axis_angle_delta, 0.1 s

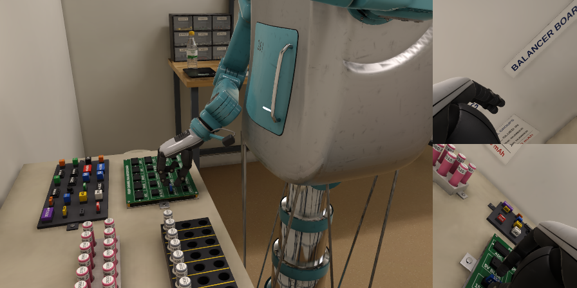R 306 -126 45, 16 0 -99, 99 -3 16, 4, tips 15 33 124, 16 60 125, 6 43 73. L 517 -36 506, 0 0 -100, -100 0 0, 96, tips 15 12 123, 21 -106 124, 4 -106 125. Base. Camera 397 654 476, -23 -89 -39, -97 25 0

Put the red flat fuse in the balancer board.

right position: 0.4 0.1 0.9; gripper: 0.3; thumb: -0.1 0.1 -0.1; index: 0.0 0.0 0.0; middle: 0.0 0.0 0.1
left position: 0.0 0.0 0.0; rotation: -0.20 -0.97 -0.11 0.1
base: 0.0 0.0 0.0
